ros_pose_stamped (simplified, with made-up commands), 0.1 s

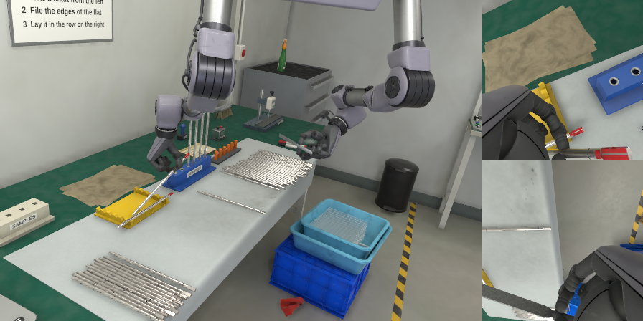R 119 -80 244, -21 98 0, -21 -4 -98, 0, tips 16 34 109, 21 52 110, 5 45 62, -12 43 55, -28 40 51. L 208 281 118, -16 -51 -84, -49 -70 52, 0, tips 12 -37 107, 21 -52 109, 5 -45 63, -12 -42 56, -28 -40 51. Base. Camera -938 417 646, 89 -27 -38, -24 -96 11
right_pose: {position: {x: 0.1187, y: -0.0801, z: 0.2436}, orientation: {x: -0.706, y: -0.001, z: 0.151, w: 0.692}}
right_gripper: {position: 0.0000}
right_thumb: {thumb_x: 0.0155, thumb_y: 0.0338, thumb_z: 0.1090}
right_index: {index_x: 0.0213, index_y: 0.0520, index_z: 0.1102}
right_middle: {middle_x: 0.0050, middle_y: 0.0446, middle_z: 0.0624}
right_ring: {ring_x: -0.0118, ring_y: 0.0430, ring_z: 0.0554}
right_little: {little_x: -0.0277, little_y: 0.0399, little_z: 0.0512}
left_pose: {position: {x: 0.2085, y: 0.2812, z: 0.1177}, orientation: {x: 0.923, y: -0.265, z: -0.006, w: 0.280}}
left_gripper: {position: 0.0000}
left_thumb: {thumb_x: 0.0122, thumb_y: -0.0374, thumb_z: 0.1071}
left_index: {index_x: 0.0213, index_y: -0.0522, index_z: 0.1090}
left_middle: {middle_x: 0.0050, middle_y: -0.0449, middle_z: 0.0629}
left_ring: {ring_x: -0.0117, ring_y: -0.0422, ring_z: 0.0559}
left_little: {little_x: -0.0277, little_y: -0.0397, little_z: 0.0508}
base: {forward: 0.0000, left: 0.0000, turn_left: 0.000}

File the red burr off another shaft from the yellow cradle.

right_pose: {position: {x: 0.1184, y: -0.0799, z: 0.2437}, orientation: {x: -0.706, y: -0.001, z: 0.151, w: 0.692}}
right_thumb: {thumb_x: 0.0185, thumb_y: 0.0464, thumb_z: 0.1021}
right_index: {index_x: 0.0203, index_y: 0.0411, index_z: 0.1032}
left_pose: {position: {x: 0.2160, y: 0.2406, z: 0.1420}, orientation: {x: 0.891, y: -0.298, z: 0.038, w: 0.341}}
left_thumb: {thumb_x: 0.0181, thumb_y: -0.0516, thumb_z: 0.0996}
left_index: {index_x: 0.0203, index_y: -0.0384, index_z: 0.0990}
left_middle: {middle_x: 0.0050, middle_y: -0.0449, middle_z: 0.0627}
left_ring: {ring_x: -0.0116, ring_y: -0.0423, ring_z: 0.0558}
left_little: {little_x: -0.0274, little_y: -0.0398, little_z: 0.0506}
base: {forward: -0.0002, left: 0.0001, turn_left: 0.000}
